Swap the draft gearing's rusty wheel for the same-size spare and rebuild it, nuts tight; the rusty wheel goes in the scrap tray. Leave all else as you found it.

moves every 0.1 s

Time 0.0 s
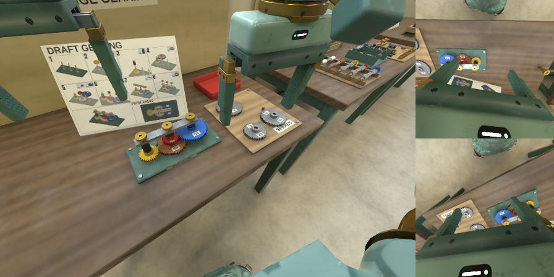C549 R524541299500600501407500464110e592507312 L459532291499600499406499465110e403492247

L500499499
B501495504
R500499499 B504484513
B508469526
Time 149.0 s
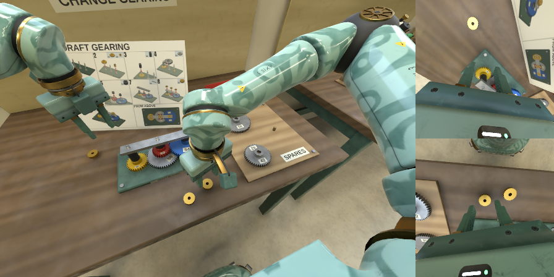C549 R503596296500600500424500435043e567523323 L429576321500600500551500586042e393529258

R500513499500495500500 L466501501500443500500
R500506499 L467500501500445500500
L469500501499447500500
L472500501499454500500
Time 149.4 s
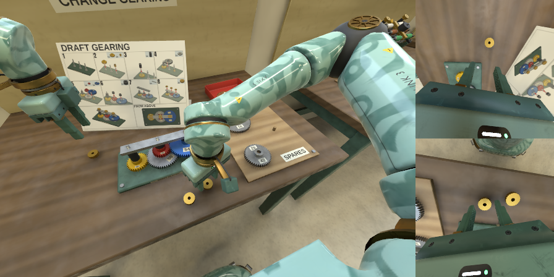C549 R503600296500600500427500432043e566525324 L415576322501600500473500596042e390533255

L477500501500462501500
L485500500500474501500
L491499499500484500500
L495499500500492500500
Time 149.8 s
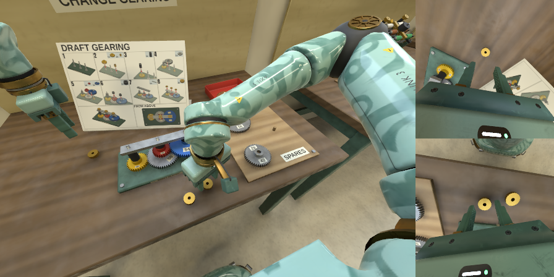C549 R503600296500600500427500432043e567525324 L408576322500600500437500577042e388534253

hold
hold
L501499499
R500500500
R500505500
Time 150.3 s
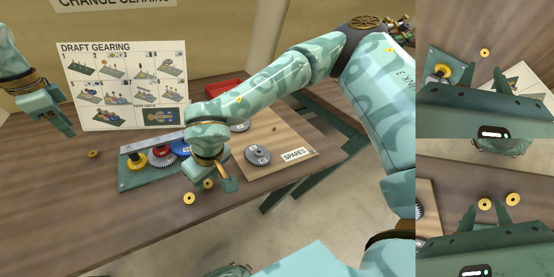C549 R503600296500600500426500432043e567525324 L408576322500600500435500576042e389534253

R500510499
R500512499
R501510499
R501505499
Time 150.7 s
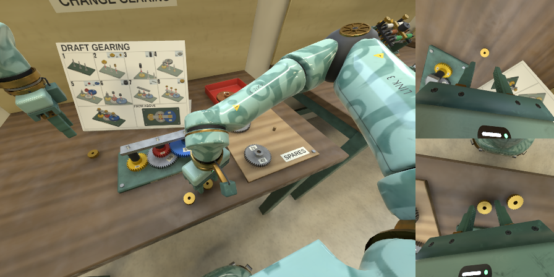C549 R503604296500600500426500432043e566527324 L408576322500600500435500576042e389534253

hold
hold
R500500500500500500483
hold
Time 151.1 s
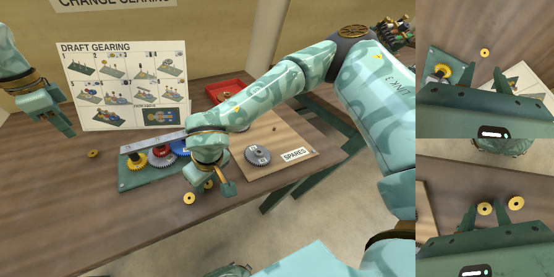C549 R503604296500600500426500432031e566527324 L408576322500600500435500576042e388534253

hold
hold
R500500499500500500494
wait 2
R500489500
R500476500
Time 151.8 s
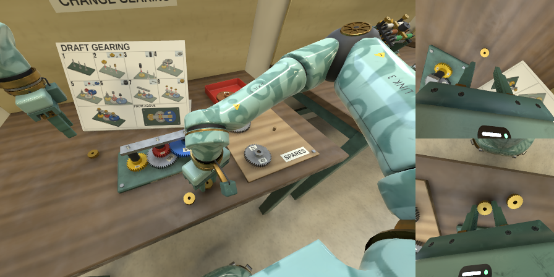C549 R503602296500600500426500432031e566527324 L408576322500600500435500576042e389534253

R500461500
R500451499
R498445501
R493445505
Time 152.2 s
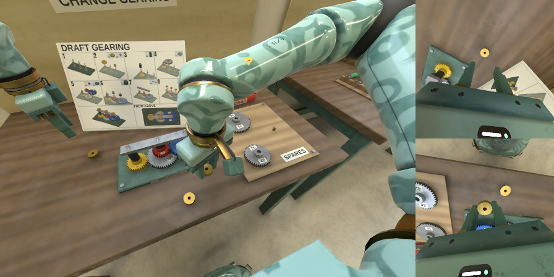C549 R502581296500600500427500432031e569515321 L408576322500600500435500576042e388534253

R479457514
R466470523
R457485529
R454495531
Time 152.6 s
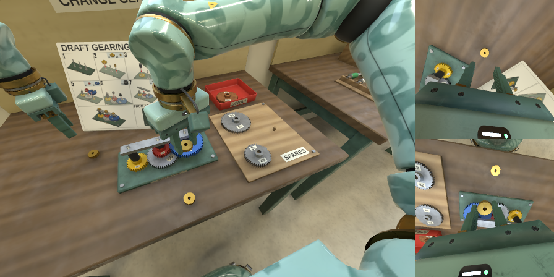C549 R488570306501600499427500432031e561508319 L408576322500600500435500576042e389534253

R453500532
R455501531
R461501527
R468501522
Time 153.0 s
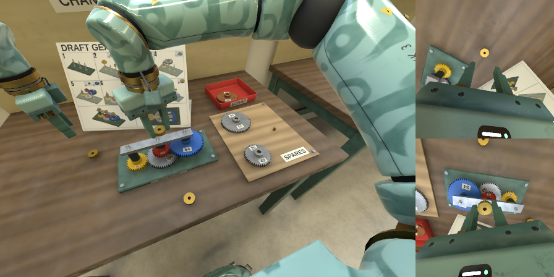C549 R470570318501600499427500432031e544510317 L408576322500600500435500576042e389534253

R478501516
R486501510
R494500505
hold
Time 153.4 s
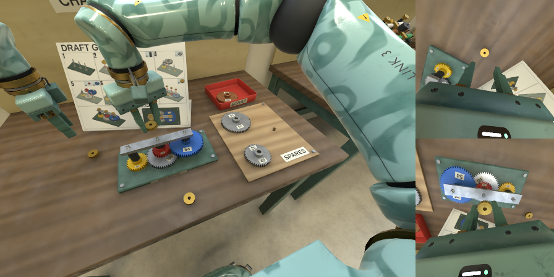C549 R465571321500600500427500432031e537511316 L408576322500600500435500576042e389534253

hold
hold
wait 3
R503505495
R505511492
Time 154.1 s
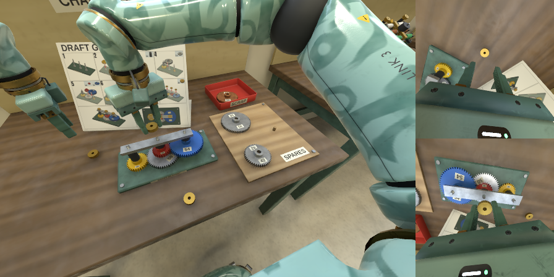C549 R465572320500600500427500432031e537511316 L408576322500600500435500576042e389534253

R505512493
R503510496
R502509498
R501509499
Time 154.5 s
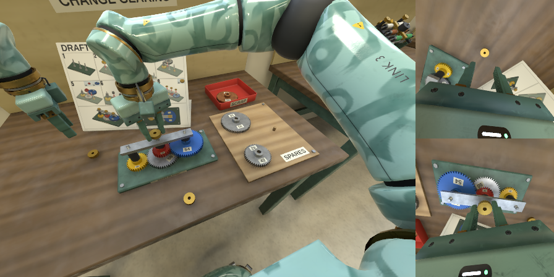C549 R466577319500600500427500432031e539514317 L408576322500600500435500576042e389534253

R500509500
R500508499500504500500
R500504499500525500500
R500502499500548500500
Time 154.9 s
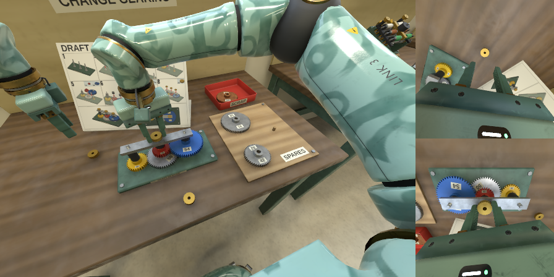C549 R466579319500600500413500451031e538515318 L408576322500600500435500576042e388534253

R500503499500560500500
R500503499500562500500
R500503499500563499500
R500503499500563499500
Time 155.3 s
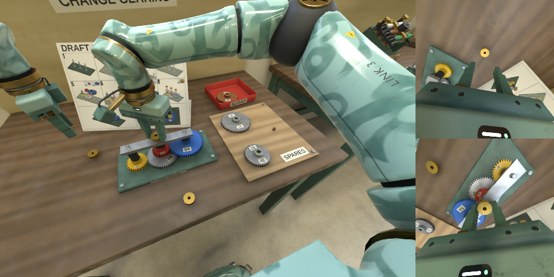C549 R466579319500600500407500537031e538517318 L408576322500600500435500576042e388534253

R500503499500563500500
R500502499500563500500
R500502499500563500500
R500502499500563499500
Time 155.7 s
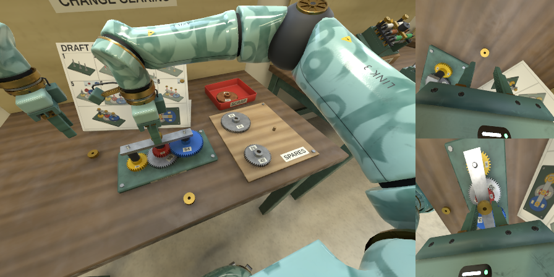C549 R466579319500600500471500596031e539519319 L408576322500600500435500576042e388534253

R500502499500563499500
R500502499500563500500
R500502499501563500500
R500502499501563500500e500512503
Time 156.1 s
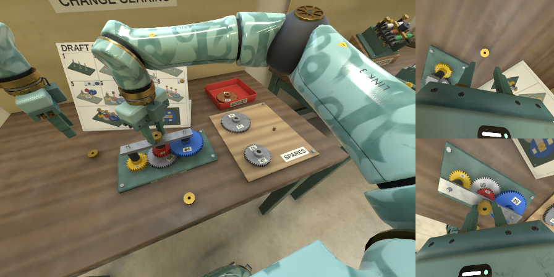C549 R466579319500600500557500582031e539521320 L408576322500600500435500576042e388534253

R500502499500563500500
R500502499500563500500
R500502499500563499500
R500502499500563500500
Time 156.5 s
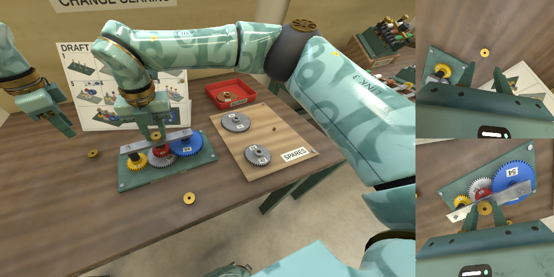C549 R466579319500600500600500506031e539525321 L408576322500600500435500576042e388534253

R500502499500564500500
R500502499500563500500
R500502499500563500500
R500502499500563500500
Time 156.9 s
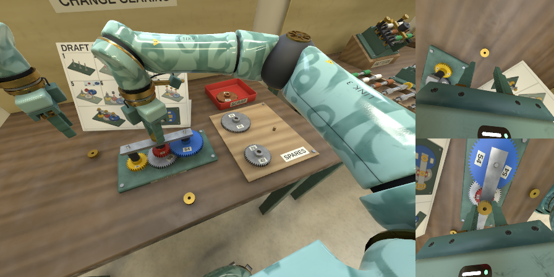C549 R466579319500600501567501426031e539529321 L408576322500600500435500576042e388534253

R500502499500563500500
R500502499500559500500
R500502499499538500500
R500502499499515500500
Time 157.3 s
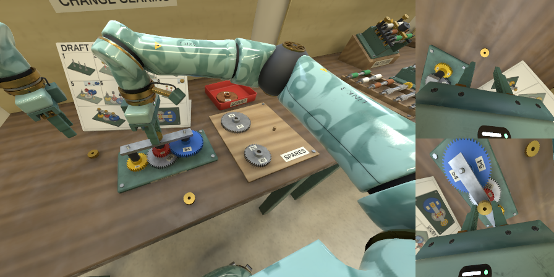C549 R466579319500600500507500400031e539533321 L408576322500600500435500576042e388534253

R500502499500503500500
hold
hold
hold
R500502499500496500512
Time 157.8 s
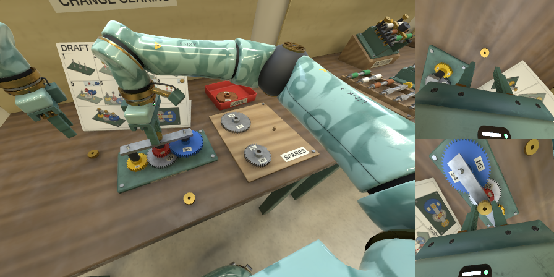C549 R466579319500600500506500400031e539533321 L408576322500600500435500576042e388534253

R500502499500475500500
R500501499500452500500
R500499499500440500500e500491499
R501499499500438500500
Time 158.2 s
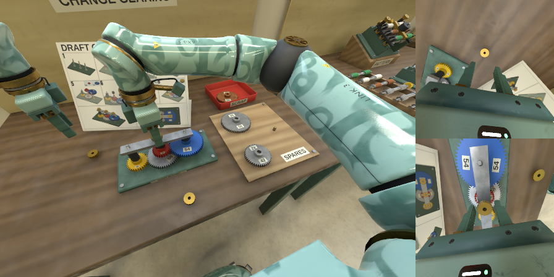C549 R466580319500600500558500419043e539531321 L408576322500600500435500576042e389534253

R500499499499438500500
R500498500500438500500
R500498500500438501500
R501499500500438501500
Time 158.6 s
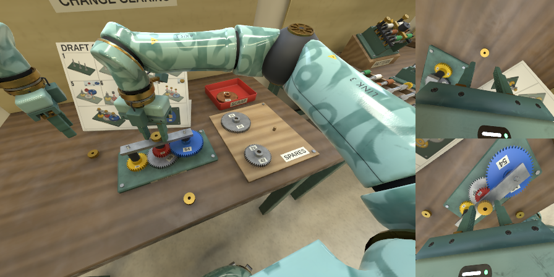C549 R466580319500600500600500495043e539526321 L408576322500600500435500576042e389534253

R501499500500438500500
R500499499500437500500
R500499499500438500500
R500499499499438500500
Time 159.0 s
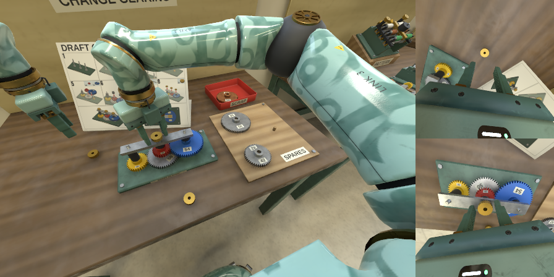C549 R466580319500600500566500575043e539522320 L408576322500600500435500576042e389534253

R500499500499438500500
R500499500500437501500
R501499500500438501500
R501499499500438500500
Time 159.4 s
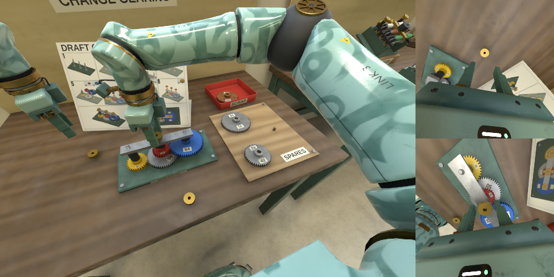C549 R466580319500600500482500598043e539519319 L408576322500600500435500576042e389534253

R500499499500437500500
R500499499499437500500e499498499
R500498500499437500500
R500499500500438500500
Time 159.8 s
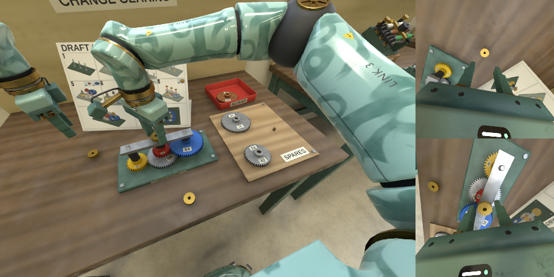C549 R466579319500600500411500546043e538517318 L408576322500600500435500576042e388534253

R500499500500438501500
R501499499499438500500
R501499499499438500500
R500499499500442500500
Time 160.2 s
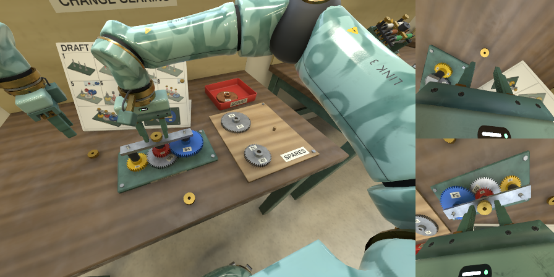C549 R466579319500600500408500460043e538515318 L408576322500600500435500576042e388534253

R500499499500463500500
R500500500500485500500
R500500500
hold
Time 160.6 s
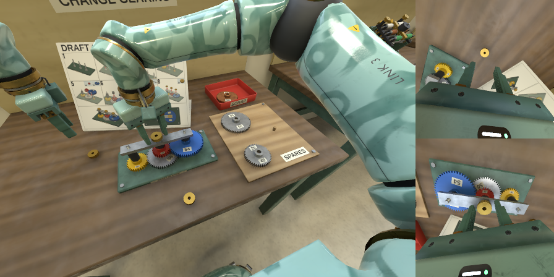C549 R466579319500600500427500432043e538515317 L408576322500600500435500576042e389534253

R500499499500505500483
R501499499500525500500
R500499498500548500500
R500499499501560500500
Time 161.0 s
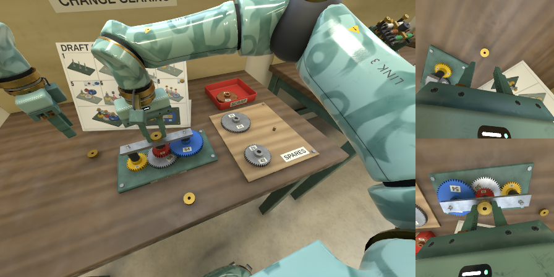C549 R466579319500600500408500461031e538515318 L408576322500600500435500576042e389534253

R500499499501562500500
R500499499500563500500
R500499499500563500500
R500499499500563500500e500509503
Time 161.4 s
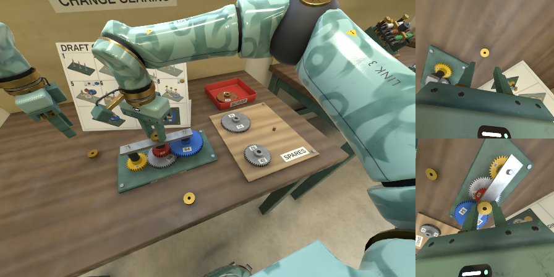C549 R466579319500600500412500547030e539517318 L408576322500600500435500576042e388534253

R500499499500563499500
R499499499500562499500
R499499499500562500500
R499499499500562500500
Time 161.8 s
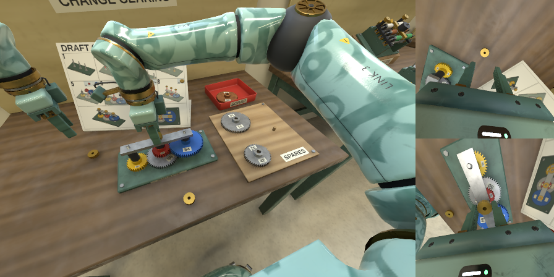C549 R466579319500600500483500599031e539520319 L407576322500600500435500576042e388534253

R499500499500562500500
R499500499501563500500
R499500499501563500500
R499500499501563500500
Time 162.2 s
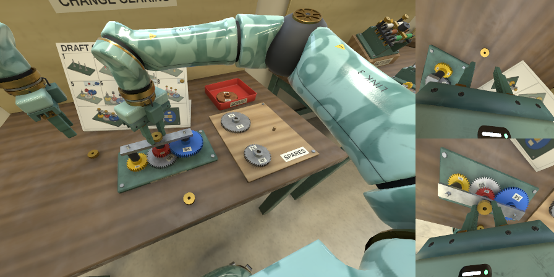C549 R466580319500600500567500575031e539522320 L408576322500600500435500576042e388534253

R499500499500562500500
R500500499500562500500
R500500499501562499500
R500500499500563499500
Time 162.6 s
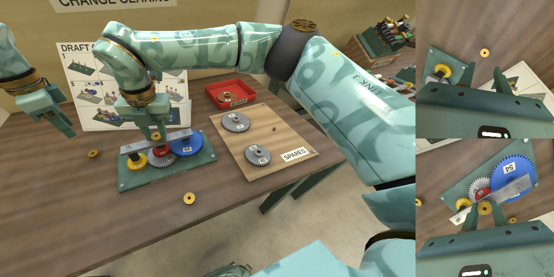C549 R466580319500600500600500494031e539525321 L408576322500600500435500576042e389534253

R500500499500562500500e499513502
R500500499500562500500
R500500499500562499500
R500500499500563499500
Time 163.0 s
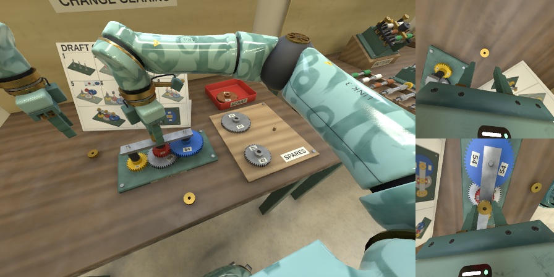C549 R466579319500600500558500419030e539530321 L408576322500600500435500576042e389534253

R500500499500555500513
R500500499500513500500
R500499499500467500500
R500499499500442500500
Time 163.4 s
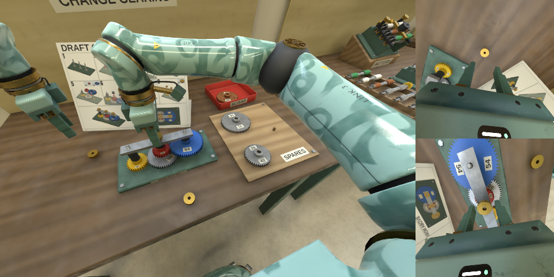C549 R466580319500600500539500408043e539531321 L408576322500600500435500576042e389534253

R501499500499438500500
R501499500499438500500
R500499500500438501500
R500499499500437501500
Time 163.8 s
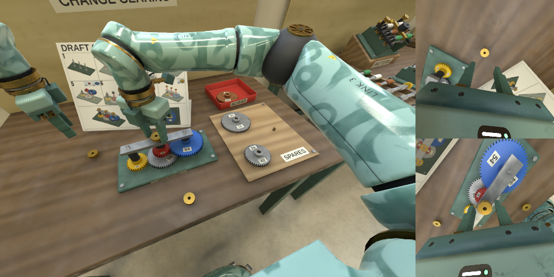C549 R466580319500600500596500473043e539526321 L408576322500600500435500576042e389534253

R501499499500437500500
R500499499500438500500e501495499
R500499500500438501500
R500500500499438501500
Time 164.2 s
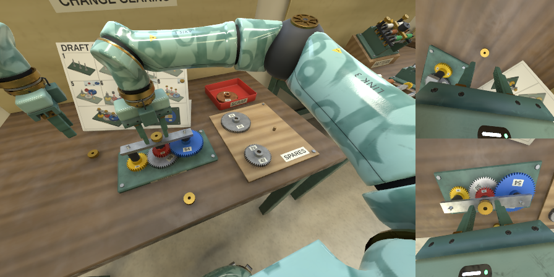C549 R466579319500600500581500559043e539523320 L408576322500600500435500576042e389534253

R501499500500437500500
R500499499500437500500
R500499499500438500500
R500500500499438501500
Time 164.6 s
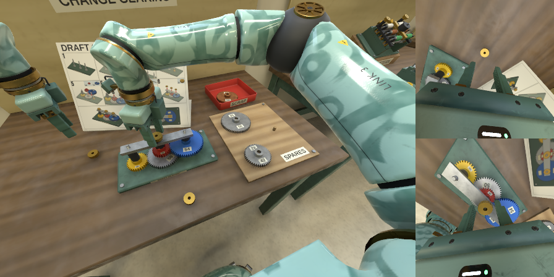C549 R466579319500600500504500600043e539520319 L408576322500600500435500576042e389534253

R501499500499438501500
R501499500500438501500
R500499499500438500500
R500499499500438500500
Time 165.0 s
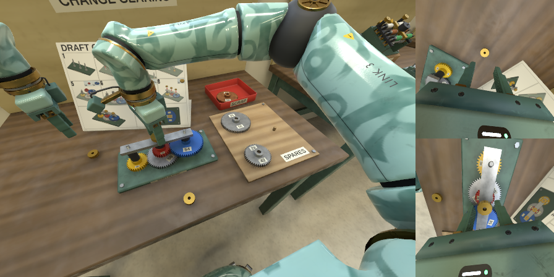C549 R466580319500600500425500566043e539517318 L408576322500600500435500576042e388534253

R500499499500437500500
R501500499500437500500
R500499499500438500500
R500499500499438500500
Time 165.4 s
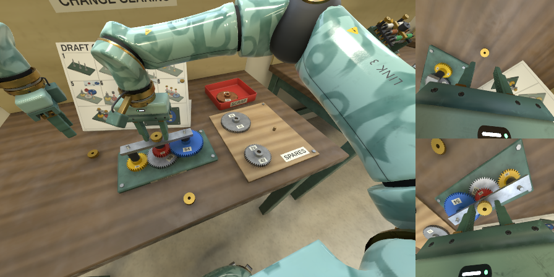C549 R466579319500600500402500481043e538515318 L408576322500600500435500576042e389534253

R500499500499442500500
R500500499500463501500
R500499499500485500500
hold
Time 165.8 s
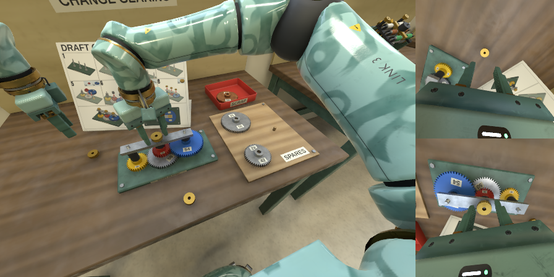C549 R466579319500600500427500432043e538514317 L408576322500600500435500576042e388534253

R501499499500500500500
hold
hold
R500500500500525500482
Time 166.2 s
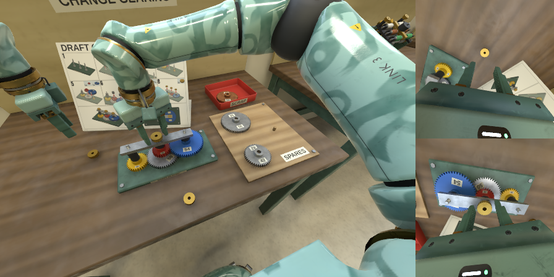C549 R466579319500600500427500432043e538514317 L408576322500600500435500576042e388534253

R500500500500550500500
R500500500500562500500
R500499499501563500500
R500499499501562499500e500507502
